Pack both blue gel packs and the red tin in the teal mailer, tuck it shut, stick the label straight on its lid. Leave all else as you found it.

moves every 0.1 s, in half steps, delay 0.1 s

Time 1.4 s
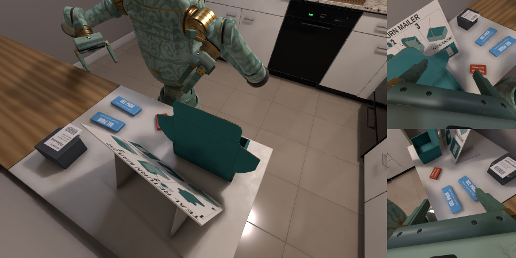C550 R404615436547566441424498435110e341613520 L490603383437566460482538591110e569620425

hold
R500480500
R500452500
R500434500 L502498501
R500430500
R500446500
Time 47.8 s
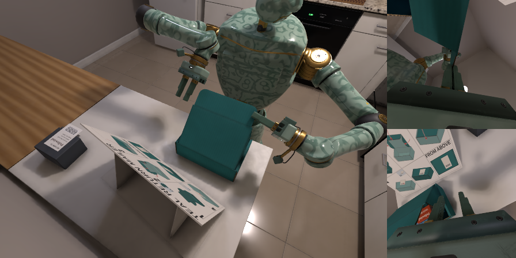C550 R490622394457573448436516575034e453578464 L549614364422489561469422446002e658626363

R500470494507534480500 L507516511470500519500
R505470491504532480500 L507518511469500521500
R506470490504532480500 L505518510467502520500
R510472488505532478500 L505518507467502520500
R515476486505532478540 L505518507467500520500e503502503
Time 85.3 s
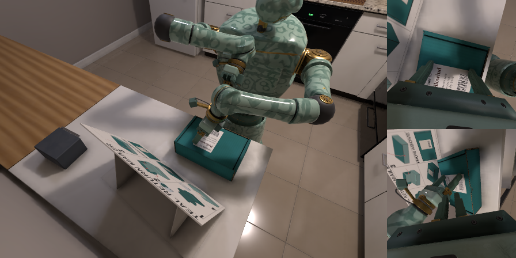C550 R526623386463568436535574558016e476576435 L508647369470594515551502586084e597605359

L541484477
L572492459
L557508467
L523520488
hold
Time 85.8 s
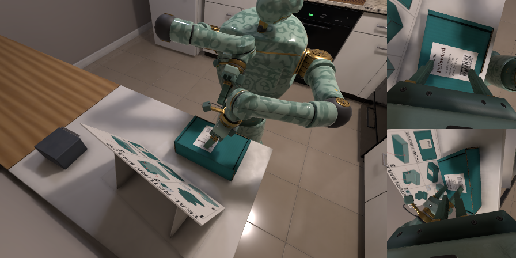C550 R527623386463568436535574558016e476576435 L519647363469594516551502586084e607604356

L500506500
hold
hold
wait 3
R499500502
hold
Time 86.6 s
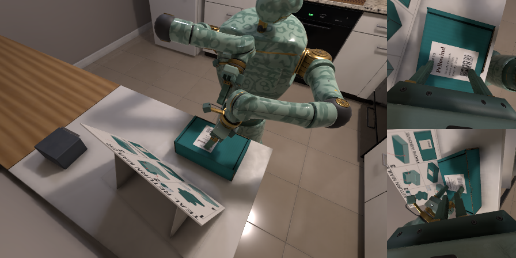C550 R526623386463568436535574558016e476576435 L519648363469594515551502586084e608605356

hold
hold
R460486519497500500540 L506466502
R422474539497500500540 L513430506500500500526
R408472555497500500540 L527416515
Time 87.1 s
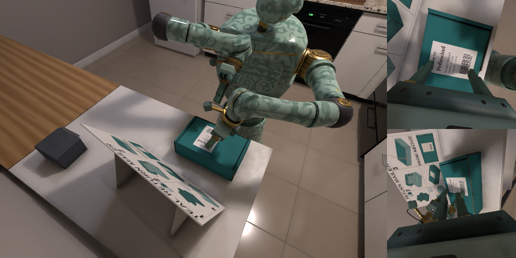C550 R520621388463567436535574557036e473576438 L519643363469594515550502586086e608604356

R419480557499500502540 L546430521
R452490535500500503540 L562440519
R482496511502500501521 L568448522
L571452524
L566454525
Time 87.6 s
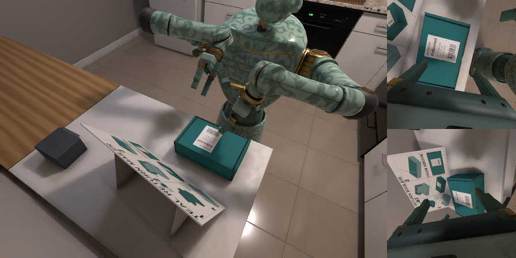C550 R506618397463566435534575557110e458578455 L533626368469594515550503586110e619594355

L541470517
hold
hold
L500500500
hold
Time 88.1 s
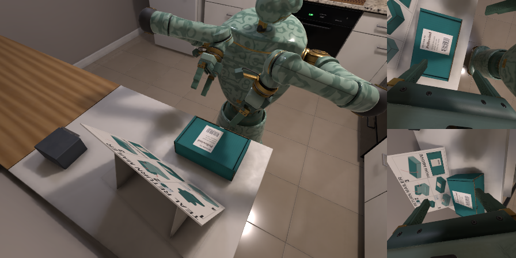C550 R506618397462566435534575557110e458577455 L540621371469594515550502586110e626591355

hold
hold
hold
hold
hold
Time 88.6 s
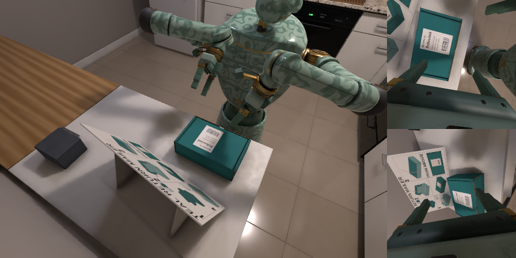C550 R506618397462566435534575557110e458577455 L540621371469594515550502586110e626591356

hold
hold
hold
hold
hold
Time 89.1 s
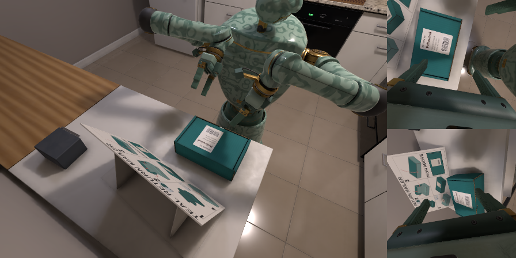C550 R506618397462566435534575557110e458577455 L540621371469594515550502586110e626591356

done
